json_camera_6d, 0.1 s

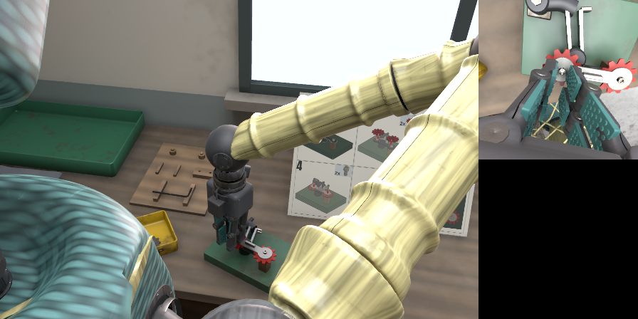R -17 160 1085, 1 78 62, 76 40 -52, 15. Camera 897, -1 -78 -62
{"arm": {"position": [-0.017, 0.160, 1.085], "rotation": [0.654, -0.473, 0.591, 0.757, 0.401, -0.516], "gripper": 0.015}}

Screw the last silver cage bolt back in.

{"arm": {"position": [-0.013, 0.162, 1.083], "rotation": [0.289, -0.595, 0.750, 0.957, 0.174, -0.231], "gripper": 0.015}}
